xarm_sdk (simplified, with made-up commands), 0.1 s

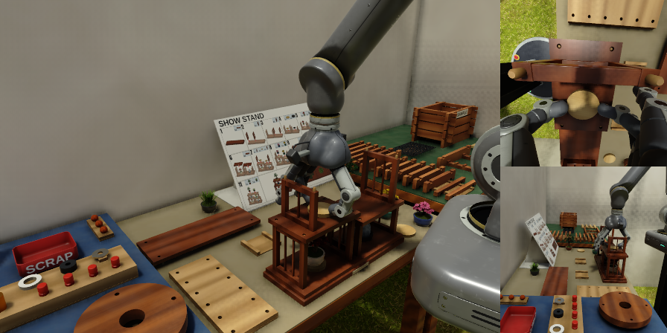R 395 -16 162, 0 0 -100, 98 -22 0, 47, tips 0 -37 159, 30 95 177, 0 33 160, -30 95 176. Base. Camera 61 625 524, 60 -72 -35, -78 -63 -3
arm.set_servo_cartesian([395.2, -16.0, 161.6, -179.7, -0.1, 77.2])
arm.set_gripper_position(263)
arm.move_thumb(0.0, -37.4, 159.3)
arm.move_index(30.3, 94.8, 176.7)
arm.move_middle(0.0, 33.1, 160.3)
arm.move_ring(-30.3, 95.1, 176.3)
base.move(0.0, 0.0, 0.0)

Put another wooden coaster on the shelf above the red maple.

arm.set_servo_cartesian([395.1, -15.7, 156.5, -179.9, -0.1, 77.2])
arm.set_gripper_position(180)
arm.move_thumb(0.0, -26.9, 155.1)
arm.move_index(30.3, 94.7, 176.8)
arm.move_middle(0.0, 15.7, 153.4)
arm.move_ring(-30.3, 95.3, 176.0)
base.move(-0.1, 0.0, 0.0)
